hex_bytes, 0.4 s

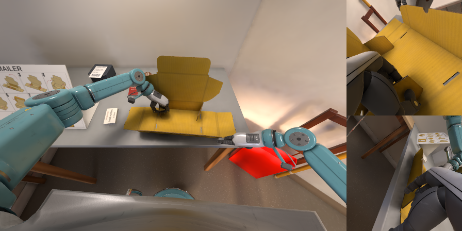R 250 514 210, -13 95 28, -98 -17 12, 57, tips 15 -3 124, 15 96 126, 6 43 74. L -61 529 389, -1 100 -6, -99 0 13, 0, tips 24 -34 106, 20 -48 106, 6 -45 62. Base. Head 4 55. Camera 554, 0 82 57, 100 0 0

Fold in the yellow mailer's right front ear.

5239657E887A800813677800800800800800800800800800800800800800800800FFF800800800800800800800800800800800800800800
